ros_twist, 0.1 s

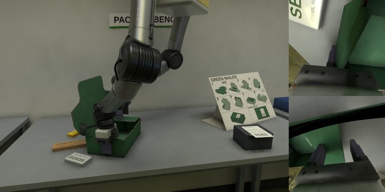R 297 35 902, -1 0 -100, 21 -98 0, 70. L 220 269 829, 0 0 -100, 21 -98 0, 9. Base. Camera -283 891 1245, 45 -86 -24, -89 -46 -3

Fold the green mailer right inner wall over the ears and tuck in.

right_twist: {linear: {x: -0.006, y: 0.004, z: -0.080}, angular: {x: 0.00, y: 0.00, z: 0.00}}
right_gripper: {position: 0.070}
left_twist: {linear: {x: 0.000, y: 0.000, z: 0.000}, angular: {x: 0.00, y: 0.00, z: 0.00}}
left_gripper: {position: 0.008}
cmd_vel: {linear: {x: 0.000, y: 0.000}, angular: {z: 0.00}}
